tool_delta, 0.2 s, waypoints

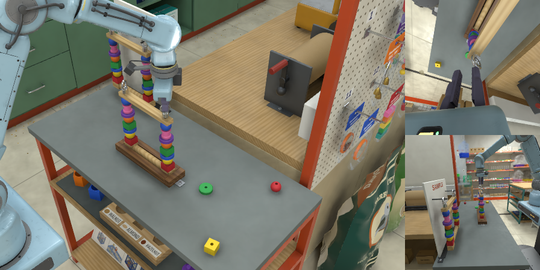R -85 675 927, 1 100 0, 2 0 100, 20. Camera 963, 1 65 76, 100 -2 0

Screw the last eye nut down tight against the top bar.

R500500500500500447500
